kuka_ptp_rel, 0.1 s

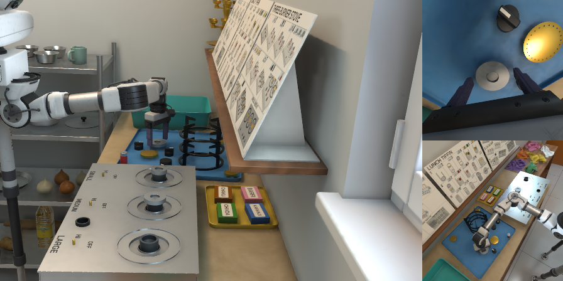R joints 10 100 -96 97 -81 82 -59, 653 332 35, 0 1 -100, -57 -82 -1, 88. Torso joints 580. Base. Camera 767 -1458 667, 5 94 -33, 100 -4 5

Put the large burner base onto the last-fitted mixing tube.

PTP_REL {A1 -0.03, A2 -0.04, A3 -0.08, A4 -0.05, A5 -0.04, A6 -0.06, A7 -0.03}
